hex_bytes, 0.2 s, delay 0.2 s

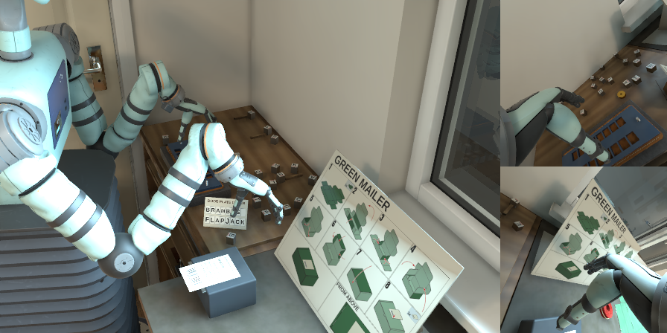R 10 765 973, 1 100 -9, 98 -3 -20, 81, tips 13 -10 103, 18 89 104, 3 90 105. L -143 759 1317, 2 100 -7, -89 -1 -46, 81, tips 12 10 103, 20 -89 104, 5 -89 105. Base. Camera 933, 0 55 84, 100 0 0

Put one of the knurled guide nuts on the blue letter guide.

8088058028008008000008008008008008008008008008007FC7F78048008008000008008008008008008008008008008E59AE94F
